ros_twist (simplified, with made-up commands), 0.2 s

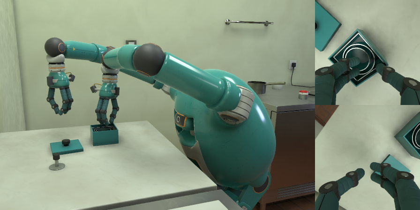R 613 -135 117, -1 2 -100, -68 73 2, 10, tips 0 -14 145, 12 13 146, -12 13 146. L 443 -76 75, 9 8 -99, -73 -67 -12, 29, tips 0 24 145, 12 -22 147, -12 -22 147. Base. Camera 661 956 375, -37 -90 -22, -93 38 1

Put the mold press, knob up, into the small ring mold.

right_twist: {linear: {x: 0.001, y: -0.149, z: -0.004}, angular: {x: 0.00, y: 0.00, z: 0.00}}
right_gripper: {position: 0.010}
right_thumb: {thumb_x: 0.000, thumb_y: 0.000, thumb_z: 0.000}
right_index: {index_x: 0.000, index_y: 0.000, index_z: 0.000}
right_middle: {middle_x: 0.000, middle_y: 0.000, middle_z: 0.000}
left_twist: {linear: {x: 0.100, y: 0.091, z: 0.037}, angular: {x: 0.00, y: 0.00, z: 0.00}}
left_gripper: {position: 0.032}
left_thumb: {thumb_x: 0.000, thumb_y: -0.007, thumb_z: 0.000}
left_index: {index_x: 0.000, index_y: 0.000, index_z: 0.000}
left_middle: {middle_x: 0.000, middle_y: 0.000, middle_z: 0.000}
cmd_vel: {linear: {x: 0.000, y: 0.000}, angular: {z: 0.00}}
